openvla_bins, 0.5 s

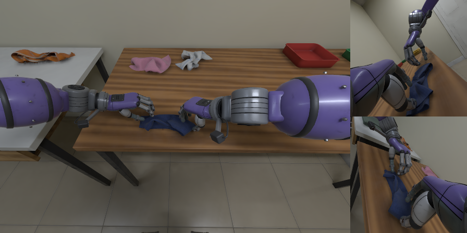R 50 23 471, -10 53 84, -67 -66 34, 35, tips 15 22 124, 21 72 125, 4 72 125, -13 72 122. L -109 -2 513, 52 45 73, -84 45 32, 30, tips 15 -24 124, 21 -69 126, 4 -70 126, -13 -70 122. Base. Head 0 52. Camera 435, 0 -62 -78

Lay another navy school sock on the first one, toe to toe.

129 132 131 128 128 128 93 128 128 128 128 128 128 128 128 128 128 128 128 129 130 132 128 128 128 80 128 128 128 128 128 128 128 128 128 128 128 128 128 128 128 128 128
